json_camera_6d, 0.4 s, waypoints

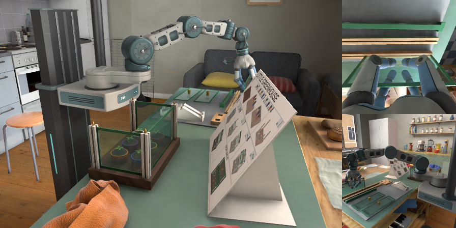R 394 -149 1411, 20 94 28, 90 -29 33, 27, tips 0 -23 157, 23 0 157, 0 23 157, -23 0 157. Base. Camera 1234, 1 -94 -35
{"arm": {"position": [0.394, -0.149, 1.411], "rotation": [-0.390, -0.185, 0.902, 0.899, -0.291, 0.328], "gripper": 0.027, "thumb": [0.000, -0.023, 0.157], "index": [0.023, 0.000, 0.157], "middle": [0.000, 0.023, 0.157], "ring": [-0.023, 0.000, 0.157]}, "base": [0.000, 0.000, 0.000]}

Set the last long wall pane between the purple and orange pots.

{"arm": {"position": [0.395, -0.149, 1.411], "rotation": [-0.390, -0.186, 0.902, 0.898, -0.293, 0.328], "gripper": 0.018, "thumb": [0.000, -0.019, 0.157], "index": [0.019, 0.000, 0.157], "middle": [0.000, 0.018, 0.157], "ring": [-0.019, 0.000, 0.157]}, "base": [0.000, 0.000, 0.000]}
